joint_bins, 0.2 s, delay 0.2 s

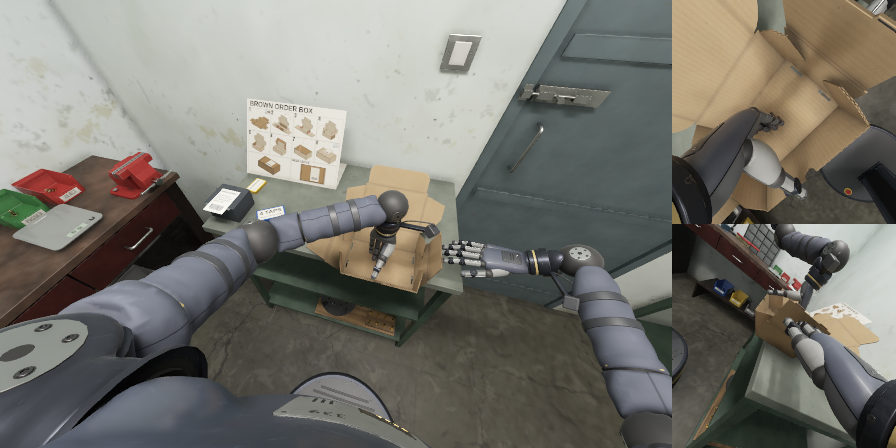R joints 25 40 -17 75 100 -85 -83, 501 -262 898, 3 34 -94, 7 94 34, 30, tips 55 104 74, 27 144 96, 4 155 100, -18 145 97, -40 123 85. L joints 56 8 -69 79 54 -96 50, 465 -16 890, -59 13 -79, -78 16 61, 96, tips 15 12 123, 21 -103 125, 4 -104 125, -12 -108 121, -28 -104 102. Torso joints 766. Base. Head 15 50. Camera 119 21 1473, 62 17 -76, 26 -97 0

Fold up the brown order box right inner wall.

108 138 145 135 134 142 133 80 128 128 128 128 128 128 129 127 130 128 128 128 128 128 128 128 128 128 128 128 128 128 254 128 128 128 129 127 127 128 127 128 128 128 128 128 128 128 128 128 128 128 128 128
